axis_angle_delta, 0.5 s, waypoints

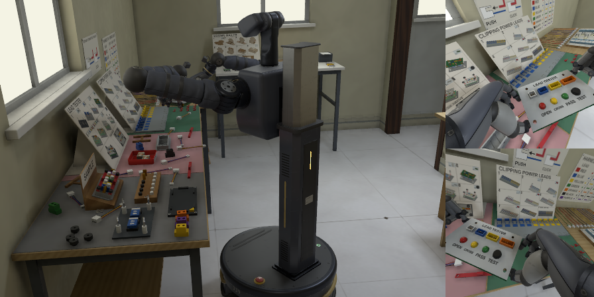R 566 22 155, -18 37 -91, 91 42 -1, 29, tips 15 16 124, 15 78 126, 6 43 74, -10 40 66, -22 39 60. L 494 183 155, 16 -39 -91, -92 -40 1, 29, tips 15 -16 124, 15 -78 125, 7 -43 74, -10 -40 66, -21 -39 59. Base. Camera -1169 1240 659, 73 -59 -35, -64 -77 -4

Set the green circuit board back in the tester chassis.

right position: -0.2 0.3 0.2; rotation: 0.89 0.06 0.46 0.3; gripper: 3.0; thumb: 0.6 0.0 0.0; index: 0.1 -0.1 0.0; middle: 0.0 0.0 -0.1; ring: 0.0 0.0 0.0; little: 0.0 0.0 0.0
left position: 0.1 -0.3 0.1; rotation: 0.29 -0.90 -0.33 0.4; gripper: 3.0; thumb: 0.4 0.0 0.0; index: 0.1 0.0 0.0; middle: 0.0 0.0 -0.1; ring: 0.0 0.0 0.0; little: 0.0 0.0 0.0
base: 0.0 0.0 -2.0
